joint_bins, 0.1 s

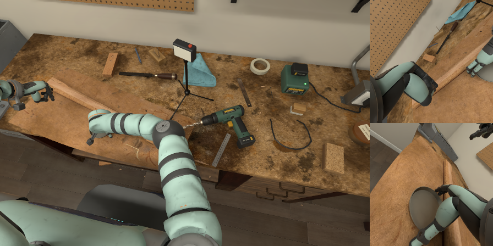R joints 81 -6 -90 63 65 -46 54, 392 251 5, 2 2 -100, 50 86 2, 81, tips 13 -25 95, 18 104 95, 3 104 96. L joints 38 107 -49 121 89 -41 41, 413 400 163, 0 0 -100, -98 18 0, 0, tips 18 -37 67, 14 -40 105, 5 -37 63. Torso joints 335. Base. Camera 119 -211 750, 44 12 -89, 20 -98 -4

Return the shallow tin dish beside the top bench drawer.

126 128 130 127 127 127 126 255 128 128 128 128 128 128 128 128 128 128 128 128 128 128 128 128 0 128 128 128 128 128 128 128 128 128 128 128 128 128
